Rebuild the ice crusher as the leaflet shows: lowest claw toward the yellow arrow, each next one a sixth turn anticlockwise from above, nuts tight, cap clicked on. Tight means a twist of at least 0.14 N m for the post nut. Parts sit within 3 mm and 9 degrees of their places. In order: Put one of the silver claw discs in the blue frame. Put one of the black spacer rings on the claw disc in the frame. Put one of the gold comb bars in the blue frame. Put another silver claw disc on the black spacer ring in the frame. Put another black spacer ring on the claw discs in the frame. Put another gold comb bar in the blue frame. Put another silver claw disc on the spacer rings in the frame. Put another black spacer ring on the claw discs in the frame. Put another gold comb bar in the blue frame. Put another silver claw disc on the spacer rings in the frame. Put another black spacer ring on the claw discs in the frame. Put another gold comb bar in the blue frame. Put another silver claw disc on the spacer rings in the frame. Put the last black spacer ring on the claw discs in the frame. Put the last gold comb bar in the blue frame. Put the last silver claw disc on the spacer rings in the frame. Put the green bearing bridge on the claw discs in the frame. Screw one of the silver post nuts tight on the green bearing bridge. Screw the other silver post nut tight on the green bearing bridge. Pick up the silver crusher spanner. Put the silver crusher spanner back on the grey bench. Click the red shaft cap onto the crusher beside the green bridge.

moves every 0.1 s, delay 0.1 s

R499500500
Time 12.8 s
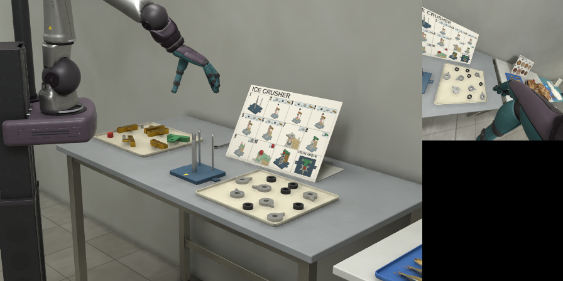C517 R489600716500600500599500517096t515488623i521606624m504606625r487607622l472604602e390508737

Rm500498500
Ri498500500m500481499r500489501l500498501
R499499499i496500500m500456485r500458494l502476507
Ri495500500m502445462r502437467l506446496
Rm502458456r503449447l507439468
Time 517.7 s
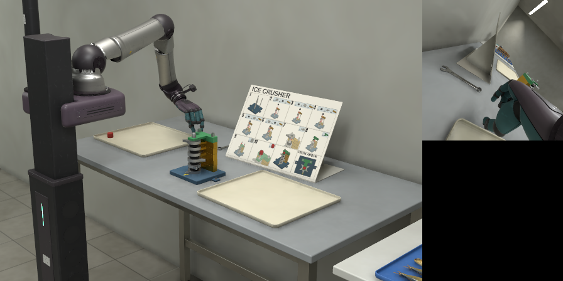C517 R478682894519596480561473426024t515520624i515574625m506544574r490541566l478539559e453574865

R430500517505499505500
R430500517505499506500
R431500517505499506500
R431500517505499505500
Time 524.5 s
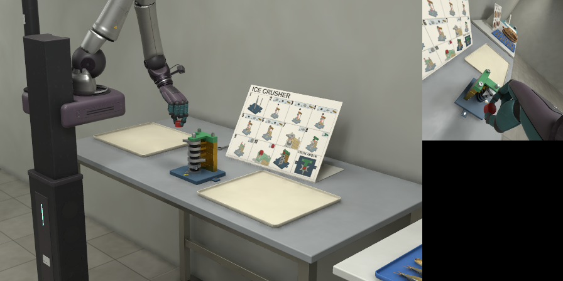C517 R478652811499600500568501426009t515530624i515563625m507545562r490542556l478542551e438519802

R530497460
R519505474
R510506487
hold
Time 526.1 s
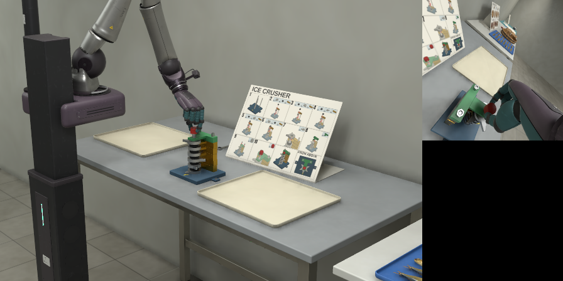C517 R487656800500600500567500426009t515530624i515563625m507545562r490542556l478542551e444522798

R499507500
hold
R499501500
hold
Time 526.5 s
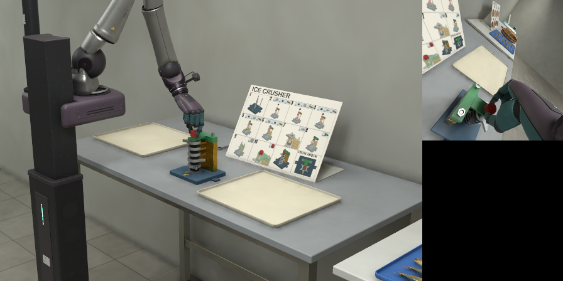C517 R487658800500600500568500426009t515530624i515564625m507545562r490542556l478542551e446523798

hold
R500500499t501509498i502490497e501501496
R500499498t500501500i500499500
R500498498t500498500i500502500
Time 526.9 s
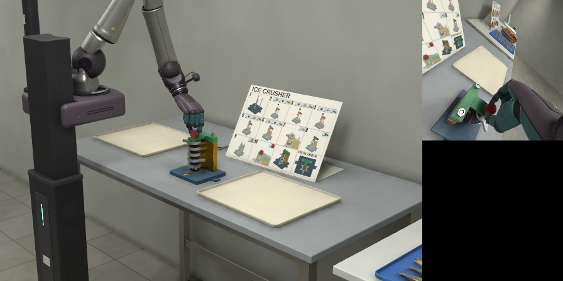C517 R487658800500600500568500426010t515529624i515564625m507545562r490542556l478542551e446523797

R500497498t500496500i500504500
R500494499t500495500i500506500m500500502r500499502l500499501
R499491499t500495500m500499506r501497503l501497503
R499488499t500497500r500499506l501498505
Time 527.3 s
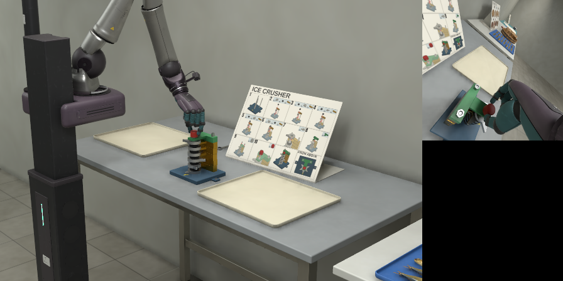C517 R487656800500600500568500426018t515524624i515570625m507545564r490541558l478540552e444522797

R499488499m499500506r500499504l501499503
R499491499m499500506r500500503l500500502
Rm500499505r500500502l500500502
Rm500499504r500500502
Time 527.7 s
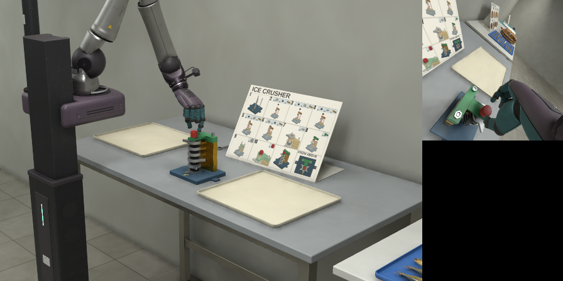C517 R487653800500600500568500426020t515523624i515571626m506544572r490540562l478539556e440520797

Rm500500502r500500502
Rr500500502l501500502
Rt500504501i500494500r500500503l501500502
Rr500500502
R500501500t500504500i500494500l500500501
Rt500506500i500494500
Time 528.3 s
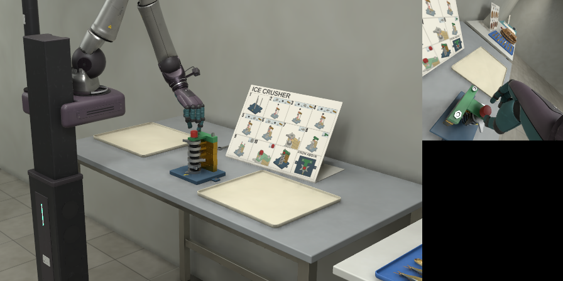C517 R487653800500600500568500426014t515526625i515566626m506544574r490540566l479539559e441520797

R500501500t500506500i500494500
R499501499t500505500i500494500
R499502499t500505500i501494500
R499503499t500505500i501494500
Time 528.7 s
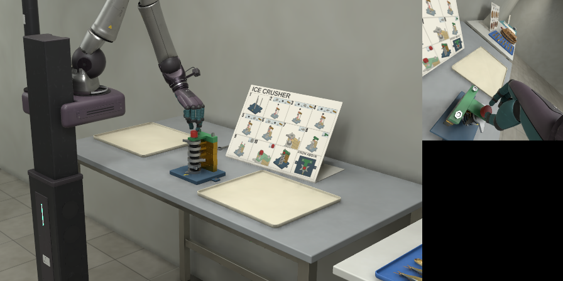C517 R487653800500600500568500426005t515532625i516560626m506544574r490540566l479539559e441520797

R499505500t500505500i501494500
R499507500t500506500i501494500
R499509500t500506499i500497499
R499512500t501505498i501494498
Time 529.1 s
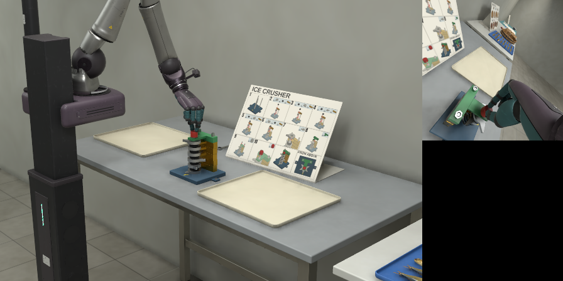C517 R487655800500600500568500426000t515536625i516554626m506544574r490540566l479539559e443521797

R500513499t501509497i501490497m500500498r500500498l500500499
R499513499m500500497r500500497l501501498
Rm500500497l501500497
R499509500m500500497r500501498l501501498
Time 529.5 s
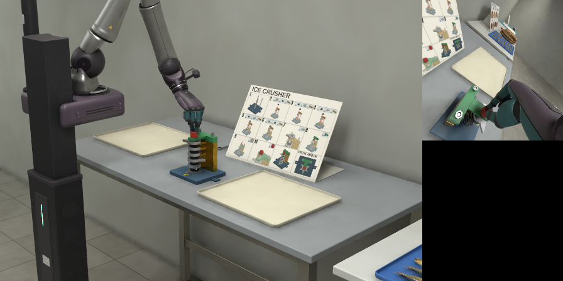C517 R487655800501600500568500426000t514535625i516553626m506544572r490540564l479539558e443521797

R498504500
R498499500
R498496500
R499495500m500500499r500500499l500500499
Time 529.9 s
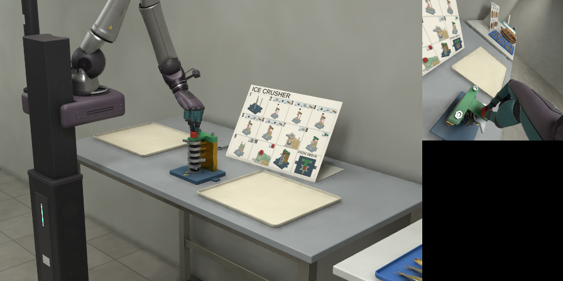C517 R487654800500600500567500426000t514536625i516552626m506544570r490541563l479540556e442521797

Rt501509498i501493498
Rt501510497i501492497m500500499r500500498l500500499
Rt501511497i501491497m500500499l500500499
Rt502512496i502490496m500500498r500501498l500500498
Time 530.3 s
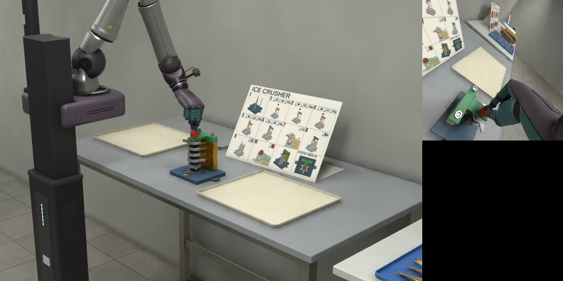C517 R487653800500600500568500426000t514540624i517550625m506544568r490541561l479540555e441520797

Ri502489496
Rt501505498i500498499m500500501r499500500l500500501
R499499499t501492499i498513501m500500505r500500502
R499498499t500482500i498521501m500500506l501498503
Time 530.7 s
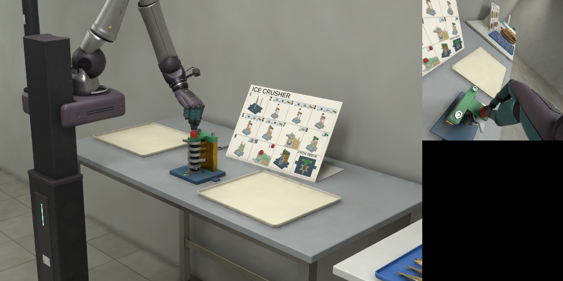C517 R487653800500600500568500426000t514538624i517549625m506544568r490541560l478540555e441520797

Ri498521501m500500505r500500502l501498503
R499500500i499515500r500500502
R499502500t501496500l500500502
R499507500t501499500r500500502
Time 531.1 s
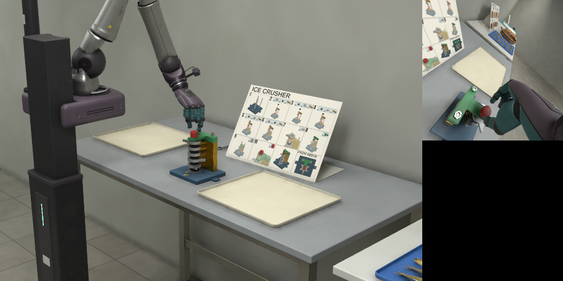C517 R487653800500600500568500426021t514521624i515571626m506544574r490541563l479538558e441520797

R499512499r500500502
R499515499l500501501
R500513500r500499501
R500508500r500499501
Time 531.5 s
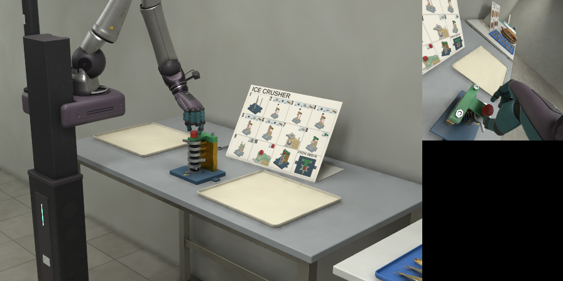C517 R487657800500600500568500426022t515521624i515572626m506544574r490541565l479539559e446523797

hold
R499501499
hold
hold
Rt500506500i500494500
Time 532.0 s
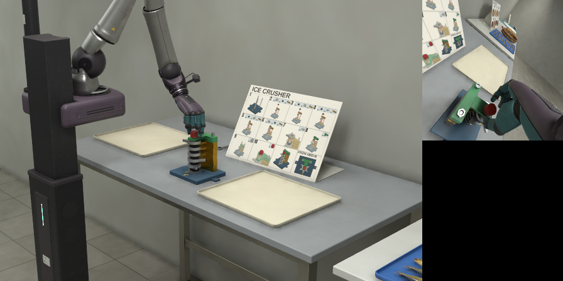C517 R487659800500600500568500426022t515521624i515572626m506544574r490540566l479539560e447524798

Rt500511500
Ri500494500
Rt500505500i500494500
Rt500502499i500497499
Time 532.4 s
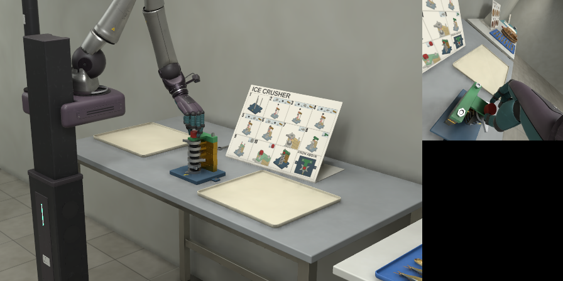C517 R487659800500600500568500426011t515528625i515565626m506544574r490540566l479539560e447524798

Rm500500499r500500499l500500499
Rm500500498r500500498l500500498
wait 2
R499498499m500500499
R500497499
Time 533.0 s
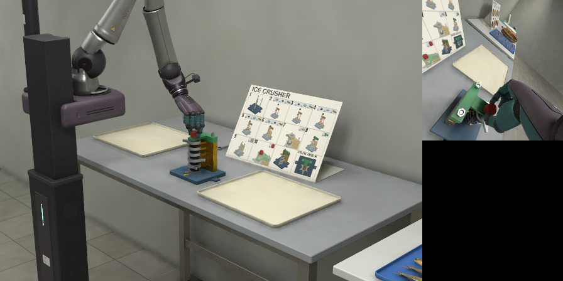C517 R487659800500600500568500426012t515527624i515564625m506544572r490540564l478539558e447524798

R500496499
R500496499
R499496499
R499496499
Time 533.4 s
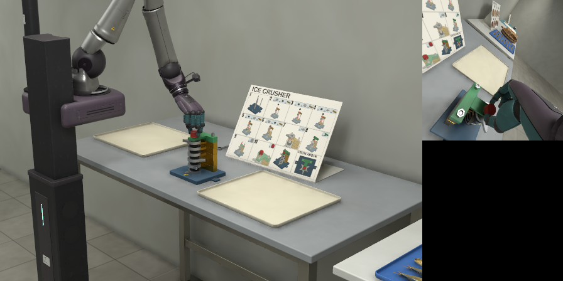C517 R487658800500600500568500426013t515526625i515564625m506544572r490540564l478539558e446523798

hold
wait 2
Rt500502500
R499498500t500501500
R499497500t500499500i500501500
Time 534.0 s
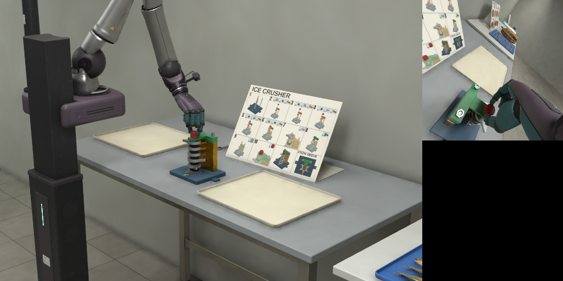C517 R487657800500600500568500426013t515526625i515565625m506544572r490540564l478539558e445523797

R499496500t500497500i500504500
R499490499t500495500i500506500
R497481497t500491499i499510500m500500501r500500501l500500501
R489469490t500493499m500500502
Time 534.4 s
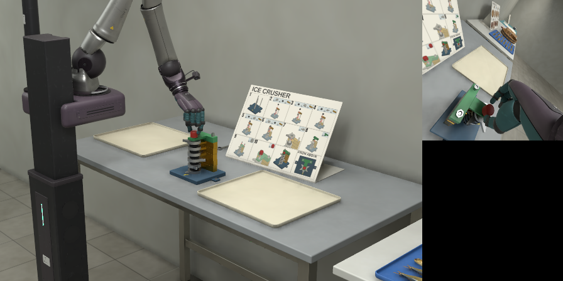C517 R487654800500600500568500426021t515521625i515571625m506544572r490540564l478539558e441520797

R481461483r500500502l500500502
R477461479t500499500i500502500
R479467481m500500501
R486480488l501500500
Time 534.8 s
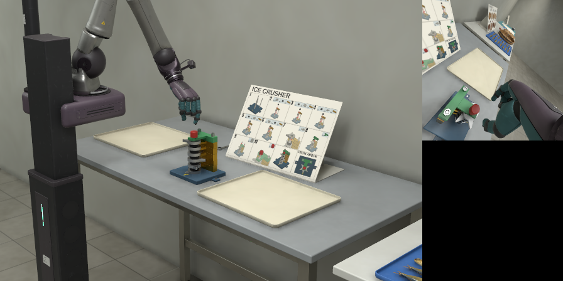C517 R481642794500600500568500426028t514517624i515576625m506544573r490540566l478539560e421512797

hold
hold
hold
hold
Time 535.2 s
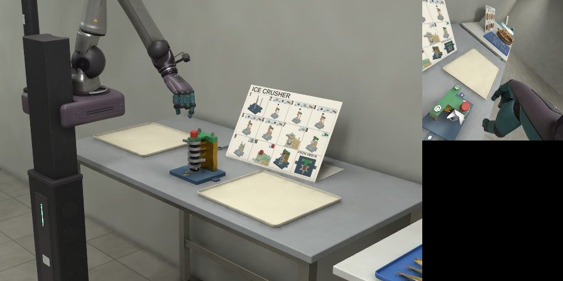C517 R479639792500600500568500426028t514517624i515576625m506544574r490540566l479539559e416511797

hold
hold
hold
hold
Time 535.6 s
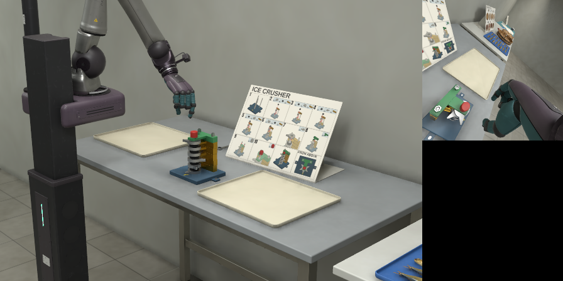C517 R479639792500600500568500426028t514517624i515576625m506544574r490540566l479539559e416511797

hold
hold
hold
hold
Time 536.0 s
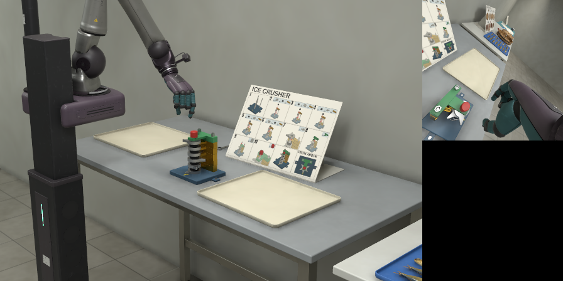C517 R479639792500600500568500426028t514517624i515576625m506544574r490540566l479539559e416511797

done
